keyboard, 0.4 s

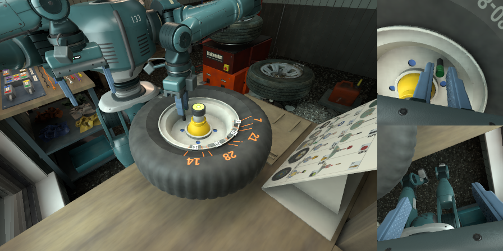R -272 236 417, 0 100 0, -83 0 -55, 90. L -36 324 453, 1 100 0, 40 0 92, 20. Base. Camera 526, -4 66 75, 100 6 0

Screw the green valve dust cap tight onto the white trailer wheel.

L> x11
